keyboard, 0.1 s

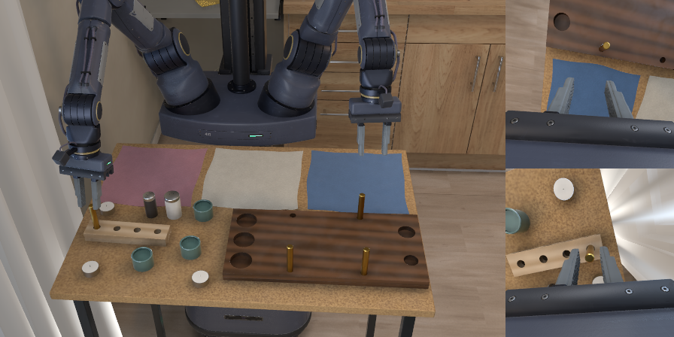R -408 921 1081, -7 97 -24, -96 0 27, 28. L 252 849 1160, 0 97 -26, -100 0 0, 43. Base. Camera 1026, -2 61 79, 100 3 0

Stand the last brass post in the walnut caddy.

R> f8
